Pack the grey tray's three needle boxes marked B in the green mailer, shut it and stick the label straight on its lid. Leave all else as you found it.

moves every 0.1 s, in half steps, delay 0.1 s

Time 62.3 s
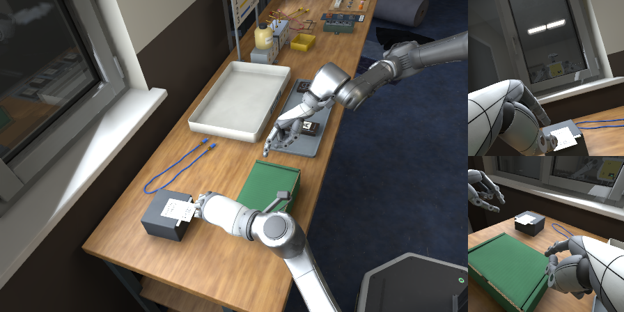C545 R523677427494590458401500515000t527585602i531619631m505543570r489541563e622653494 L469667377458573554580558484009t516467634i516432636m507453580r489456572e547657266

R501498498
hold
L489518510503502507500
L469552528508504514500
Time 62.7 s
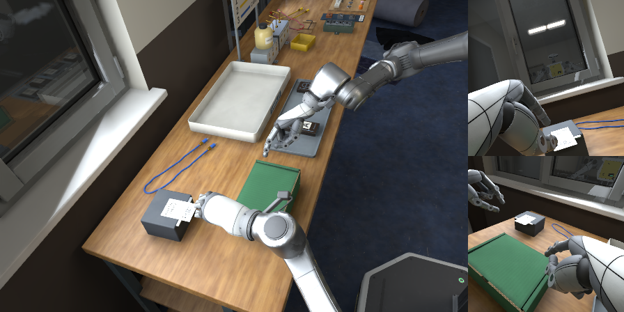C545 R523677426494590458401500515000t527585602i531619631m505543570r489541563e622653494 L469667377458573554580558484009t516467634i516432636m507453580r489456572e547657266

L457578542511504521500e558602595
L455582545514504523500e578616630
L456576539511504521500e592612662
L457562530506502513500e578582670
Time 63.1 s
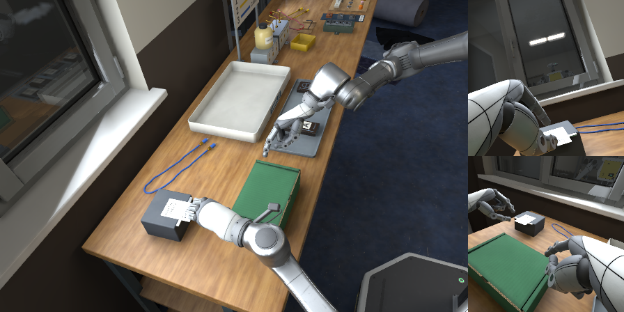C545 R523677426494590458401500515000t527585602i531619631m505543570r489541563e622653494 L460679384451563560571569486009t516467634i516432636m507453580r489456572e557674283

L459540522e549546652
L464520518502500501500e514514609
L471504513t500497500i500503500e494498561
L484492504t501494500i501506500e488494521
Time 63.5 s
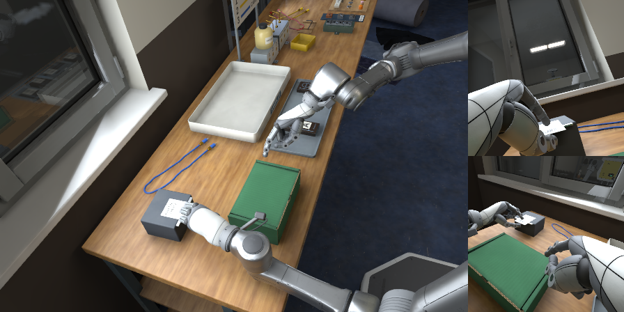C545 R523677427494590458401500515000t527585602i531619631m505543570r489541563e622653494 L451689389448559562567573487009t516467634i516432636m507453580r489456572e567685311

L498490496i501506500e490496497
L505486496t501495500i501506500e491496488
L507486497t501496500i501506500e492496486
L505488499t501496500i501506500e491496488
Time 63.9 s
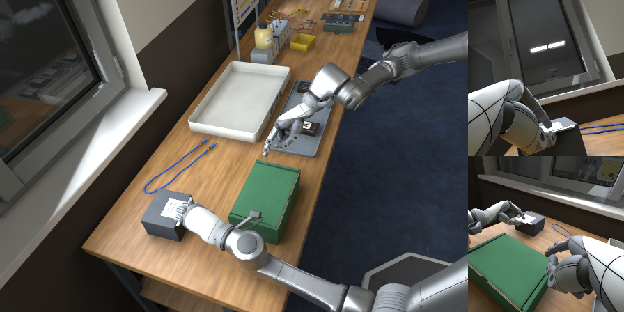C545 R523677426494590458401500515000t527585602i531619631m505543570r489541563e622654494 L449687390448558562567573487000t517461634i517438636m507453580r489456572e565684311

L505490499t501495500i501505499e494496490
Lt501496500i500503499e495496497
L504490498t500498499i500504499
L507482497t501494497i501508497m500500498r500500498
